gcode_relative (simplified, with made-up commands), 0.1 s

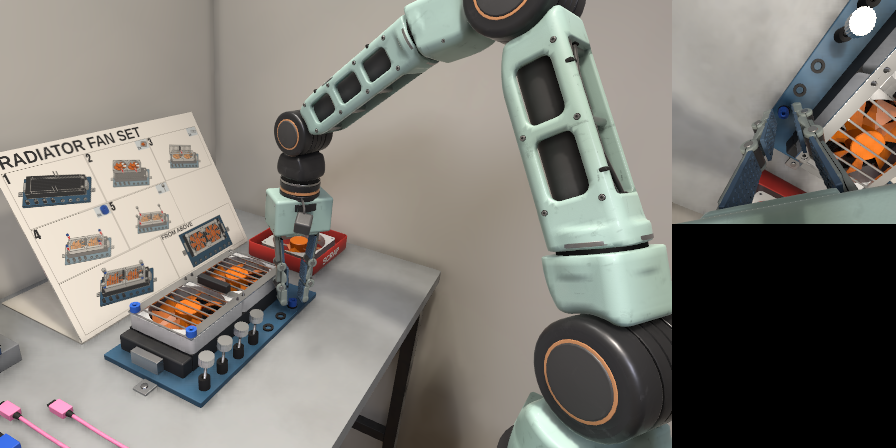R 504 -115 44, 0 0 -100, 50 87 0, 25. Base. Camera 54 441 505, 51 -75 -42, -80 -59 9

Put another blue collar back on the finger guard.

G91 G1 X-0.5 Y-0.1 Z-2.0
